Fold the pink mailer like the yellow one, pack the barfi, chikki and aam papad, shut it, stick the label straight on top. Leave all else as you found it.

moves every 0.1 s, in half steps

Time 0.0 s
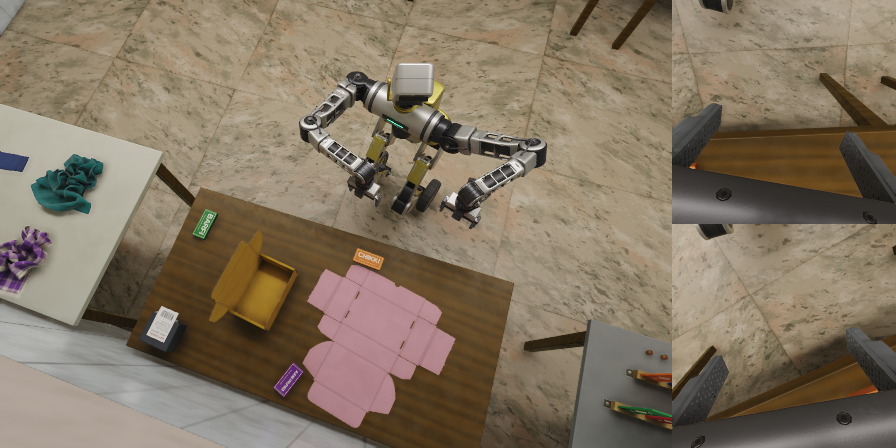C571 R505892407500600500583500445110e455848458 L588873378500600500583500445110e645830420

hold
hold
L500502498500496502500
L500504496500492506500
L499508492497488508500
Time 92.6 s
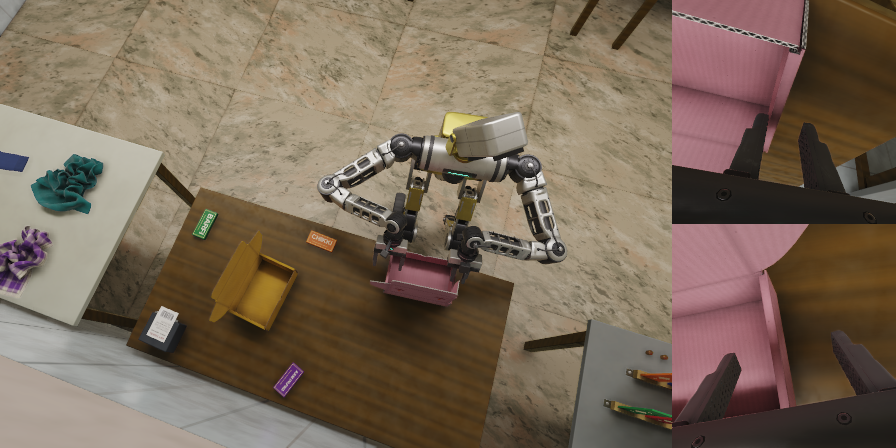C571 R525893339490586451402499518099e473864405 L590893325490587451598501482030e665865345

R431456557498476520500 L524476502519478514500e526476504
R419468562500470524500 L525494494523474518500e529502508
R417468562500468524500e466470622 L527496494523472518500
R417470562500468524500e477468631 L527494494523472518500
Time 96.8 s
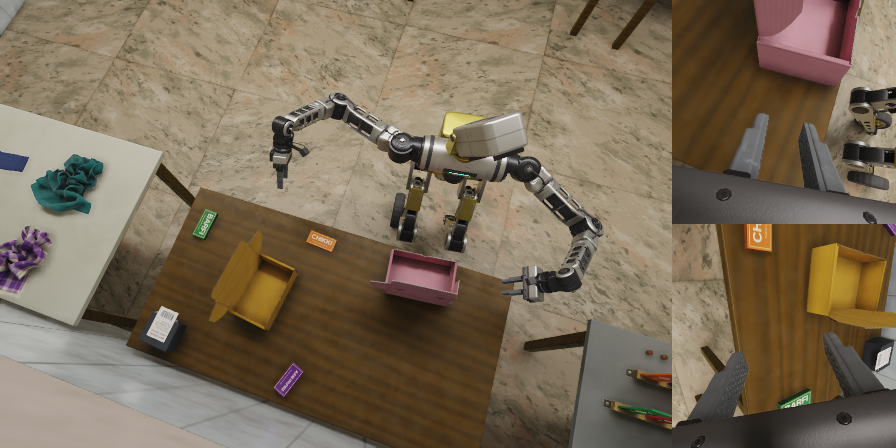C571 R430861406489582443492443419071e478852484 L624878316433574502512508599030e699870366

R554560430529512490500
R554560430529514488500
R554560432531514488500
R554558432531514490500
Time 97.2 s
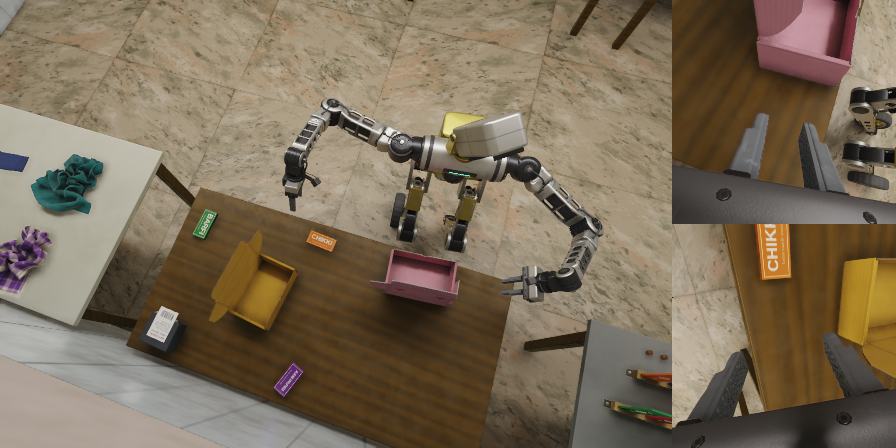C571 R442874391491593464480463409071e472848474 L624878316433574502512509599030e699870366

R554558432529514490500
R554558432529514488500
R554558432531514488500
R556556430531512490500
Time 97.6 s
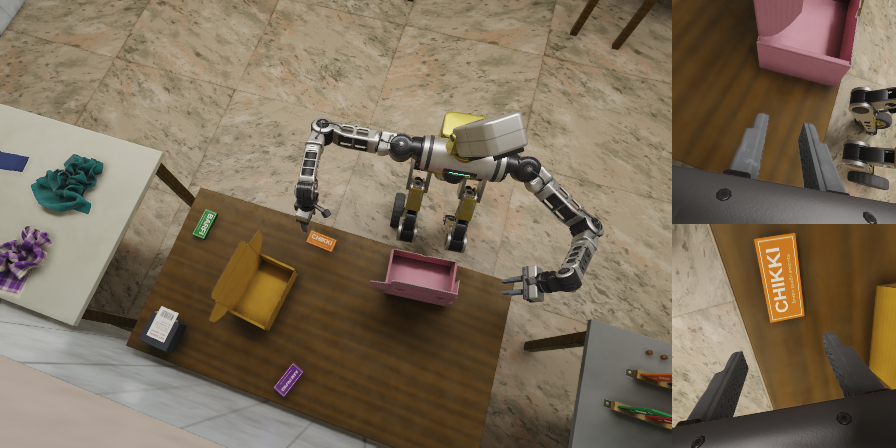C571 R453887377496599487469486406071e465852453 L624878316433574502512509599030e699870366

R551552436527512490500
R533532461517508493500
R511510487
hold
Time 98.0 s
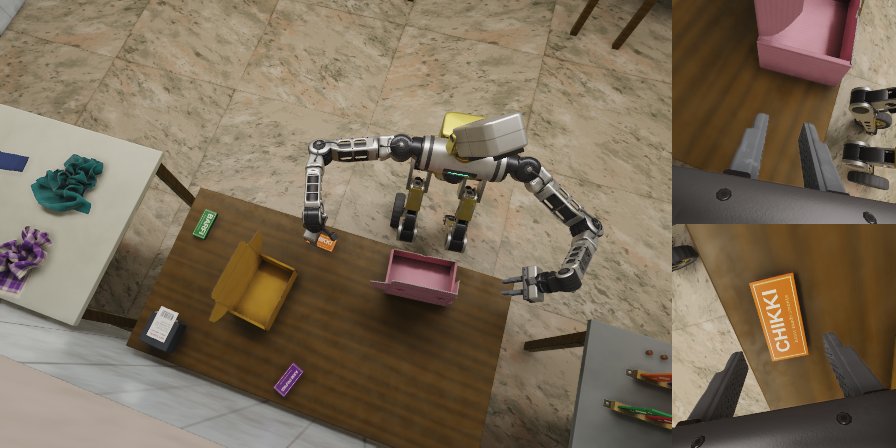C571 R461894368500600501463501407071e464856437 L624878316433574502512508599030e699870366

hold
R502542502500502500500
R502584502500504500500
R500596502
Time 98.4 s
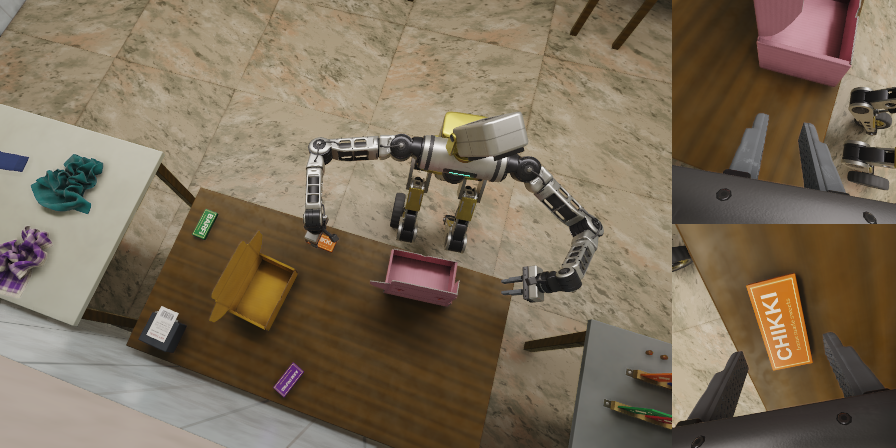C571 R461903368500600501462501408071e464857439 L624878316433574502512508599030e699870366

R500582500
R500560502
R500538502500500500497
R500516500
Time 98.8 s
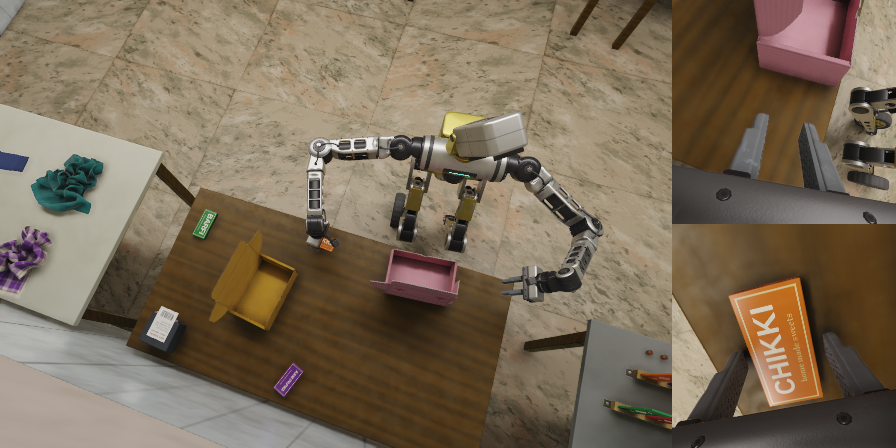C571 R461916368500600501461501408069e464859440 L624878316433574502512508599030e699870366

R500506498498500500497
hold
R500500500500500500497
hold
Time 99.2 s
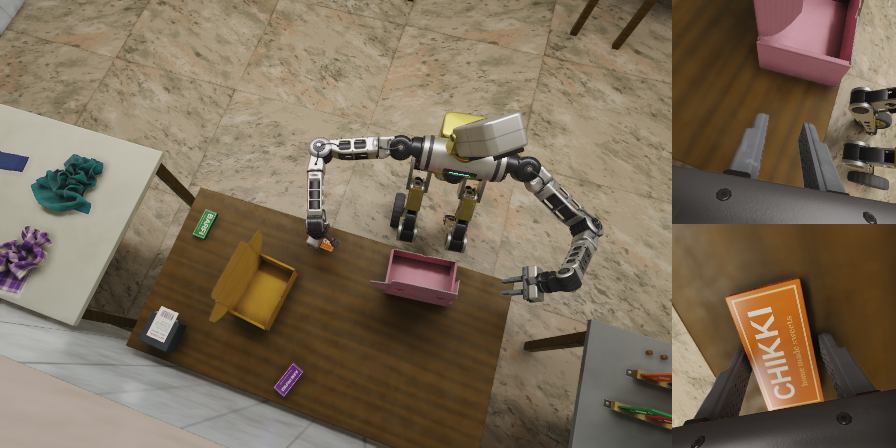C571 R461917368500600500461500408063e464859440 L624878316433574502513508599030e699870366

R500500500500500500497
hold
R500500500500500500497
hold
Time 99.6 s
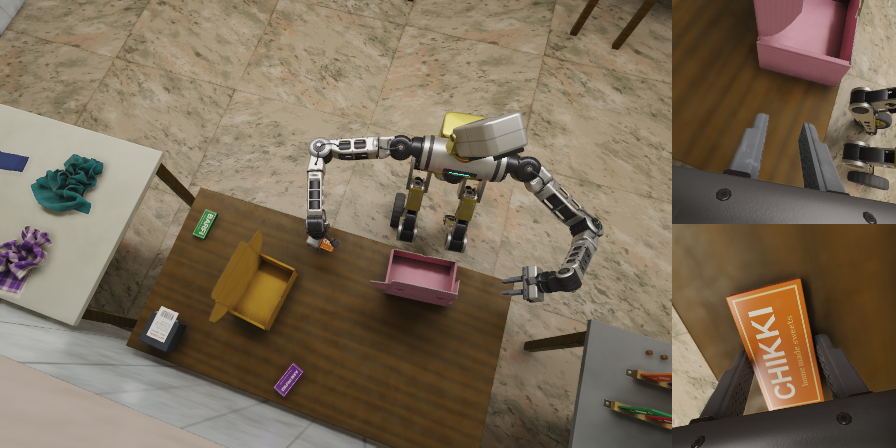C571 R461917368500600500461500408057e464859440 L624878316433574502513508599030e699870366

R500500500500500500497
hold
R500500500500500500497
hold
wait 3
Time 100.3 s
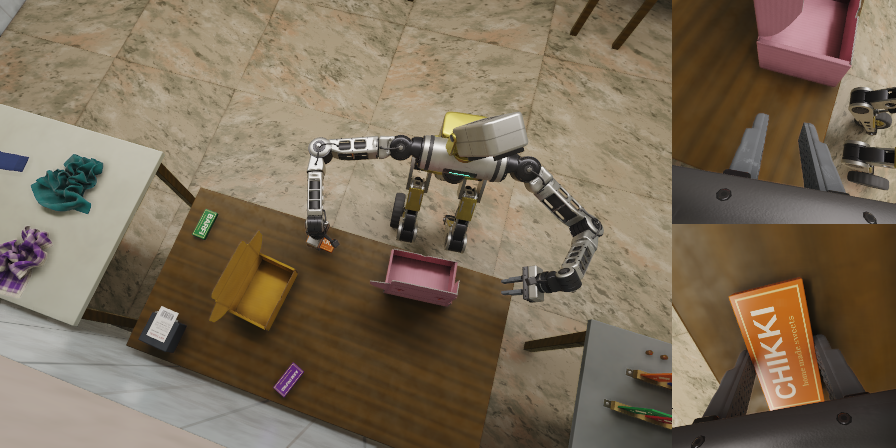C571 R461917368500600500461500408053e464859440 L624878316433574502513508599030e699870366

R500454500
R500410500
R500388500500498500500
R506396498500496500500e499482484 Le500502500
